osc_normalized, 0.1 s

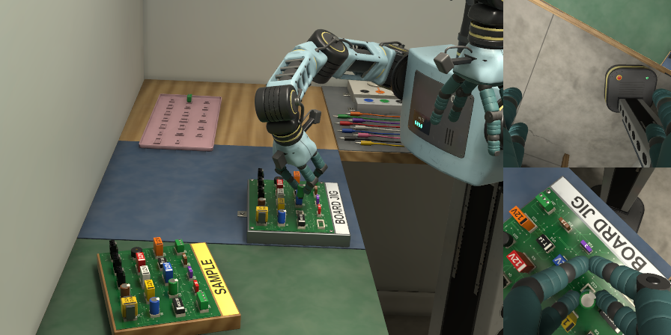R 447 8 105, -46 -19 -87, -37 93 0, 0, tips 19 -5 130, 19 8 130, -19 14 131, -19 -14 131. L 403 404 354, 0 0 -100, 0 -100 0, 112, tips 19 66 131, 19 -66 131, -19 -66 131, -19 66 131. Base. Camera 1200 1217 755, -42 -81 -40, -90 44 5

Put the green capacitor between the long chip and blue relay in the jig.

[0.000, 0.000, 0.000, 0.000, 0.000, 0.000, 0.99, 0.000, 0.000, 0.000, 0.000, 0.000, 0.000, 0.000, 0.000, 0.000, 0.000, 0.000, 0.000, 0.000, 0.000, 0.000, 0.000, 0.000, 0.000, -1.00, 0.000, 0.000, 0.000, 0.000, 0.000, 0.000, 0.000, 0.000, 0.000, 0.000, 0.000, 0.000, 0.000, 0.000, 0.000]
